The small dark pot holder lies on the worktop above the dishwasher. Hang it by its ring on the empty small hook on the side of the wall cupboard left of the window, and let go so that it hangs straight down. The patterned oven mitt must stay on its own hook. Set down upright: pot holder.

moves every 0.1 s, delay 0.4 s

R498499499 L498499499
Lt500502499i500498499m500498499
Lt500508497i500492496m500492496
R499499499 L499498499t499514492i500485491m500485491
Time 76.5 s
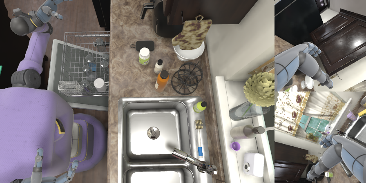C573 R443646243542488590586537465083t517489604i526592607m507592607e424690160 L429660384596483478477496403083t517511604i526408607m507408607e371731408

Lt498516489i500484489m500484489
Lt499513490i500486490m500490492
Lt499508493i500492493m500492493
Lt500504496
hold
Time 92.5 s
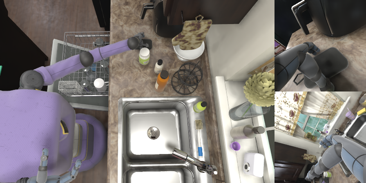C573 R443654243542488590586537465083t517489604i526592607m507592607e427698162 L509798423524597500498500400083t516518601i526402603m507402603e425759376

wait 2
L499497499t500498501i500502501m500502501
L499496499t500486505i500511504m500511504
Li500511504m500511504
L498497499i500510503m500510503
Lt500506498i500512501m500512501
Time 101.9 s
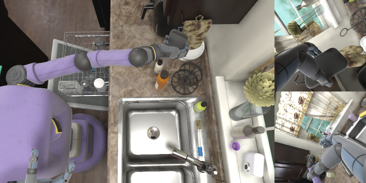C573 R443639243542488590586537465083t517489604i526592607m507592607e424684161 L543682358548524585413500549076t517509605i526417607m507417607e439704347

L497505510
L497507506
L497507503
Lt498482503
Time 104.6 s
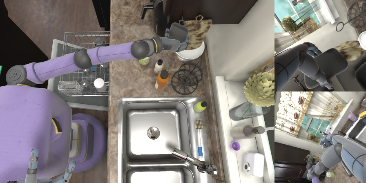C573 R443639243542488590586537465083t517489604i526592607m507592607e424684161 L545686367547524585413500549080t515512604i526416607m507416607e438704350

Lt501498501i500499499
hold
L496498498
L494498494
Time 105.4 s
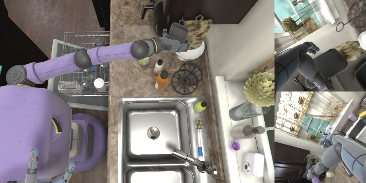C573 R443639243542488590586537465083t517489604i526592607m507592607e424684161 L544686366548524585413500549083t517521599i526398601m507398601e438705350

L465498465
L460499465
L457499468500499500500
L456499472
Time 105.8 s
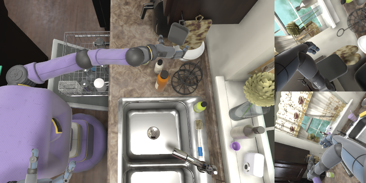C573 R443639243542488590586537465083t517489604i526592607m507592607e424684161 L538686357548524584413500549083t517521599i526398601m507398601e438710352

L462499479
L471499486
L483499492
L493499497
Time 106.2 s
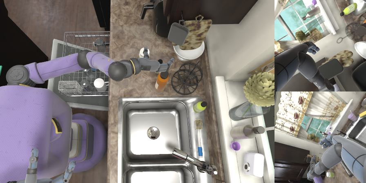C573 R443639243542488590586537465083t517489604i526592607m507592607e424684161 L521686343548524585413500549083t517521599i526398601m507398601e437717355

hold
hold
hold
hold
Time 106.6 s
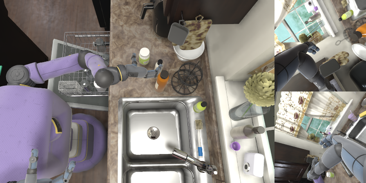C573 R443639243542488590586537465083t517489604i526592607m507592607e424684161 L511687338547524585413500549083t517521599i526398601m507398601e437720357

hold
hold
hold
hold
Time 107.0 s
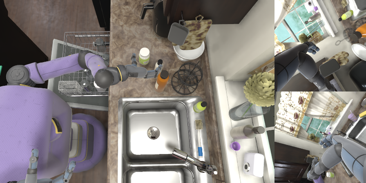C573 R443639243542488590586537465083t517489604i526592607m507592607e424684161 L511687337547524585413500549083t517521599i526398601m507398601e437720356

hold
hold
hold
hold
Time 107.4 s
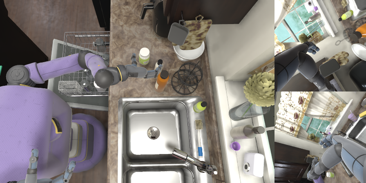C573 R443639243542488590586537465083t517489604i526592607m507592607e424684161 L511687337547524585413500549083t517521599i526398601m507398601e437720356

done
